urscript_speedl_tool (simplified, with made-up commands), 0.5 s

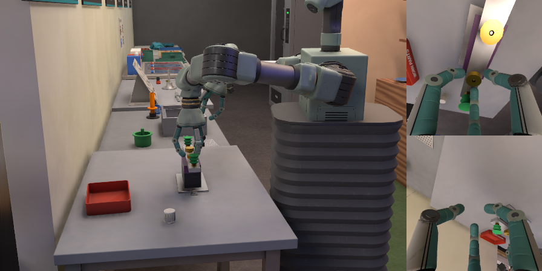R 1 390 1737, -41 91 -3, 22 7 -97, 43, tips 0 -30 147, 26 15 147, -26 15 147. L -42 456 1442, 1 99 -10, 60 8 79, 40, tips 0 28 146, 25 -14 147, -25 -14 147. Base. Camera 579, 0 27 96, 100 1 0

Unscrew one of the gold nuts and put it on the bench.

right: speedl(in_tool([0.000, 0.000, 0.000, 0.00, 0.00, 0.00]), a=5)
right: rq_move(177)
right: set_thumb([0.000, 0.000, 0.000])
right: set_index([0.000, 0.000, 0.000])
right: set_middle([0.000, 0.000, 0.000])
left: speedl(in_tool([-0.002, -0.002, 0.007, -0.01, 0.01, 2.04]), a=5)
left: rq_move(201)
left: set_thumb([0.000, -0.008, 0.000])
left: set_index([-0.008, 0.004, 0.000])
left: set_middle([0.010, 0.005, 0.000])
set_base([0.000, 0.000, 0.000])
